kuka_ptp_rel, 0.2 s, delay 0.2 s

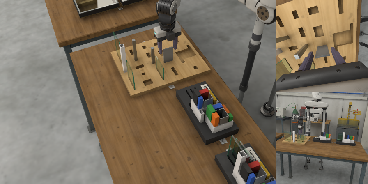R joints 85 92 -83 118 95 -95 -49, 625 -188 75, 0 0 -100, -99 13 0, 59. Torso joints 626. Base. Camera 1192 811 1071, -25 -62 -74, -89 45 -8

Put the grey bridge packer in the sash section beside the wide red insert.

GRIP(15.2)
